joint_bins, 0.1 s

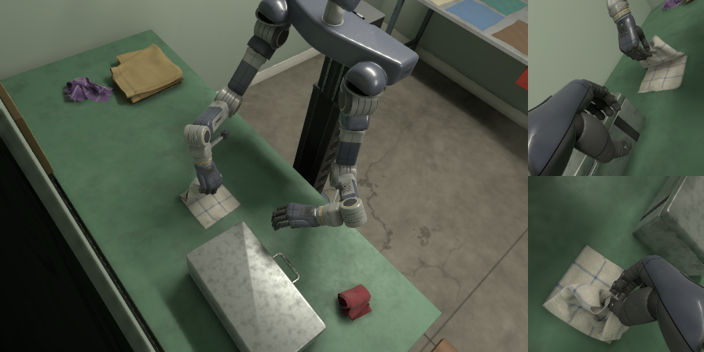R joints -9 47 -25 63 33 -97 -55, 509 7 910, 0 -34 -94, -1 94 -34, 0, tips 15 43 122, 20 57 125, 3 55 124, -13 51 122, -28 53 109. L joints 59 21 -16 99 67 -105 -66, 419 309 973, 22 -26 -94, -61 72 -34, 45, tips 14 -17 124, 21 -77 125, 4 -77 125, -13 -77 122, -28 -79 110. Torso joints 636. Base. Camera 936 664 2041, -43 -40 -80, -77 63 10

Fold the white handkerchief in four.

124 130 126 122 126 131 130 0 128 128 128 128 128 128 128 128 128 128 128 128 128 128 128 128 128 128 128 128 128 128 120 128 128 128 128 128 128 128 128 128 128 128 128 128 128 128 128 128 128 128
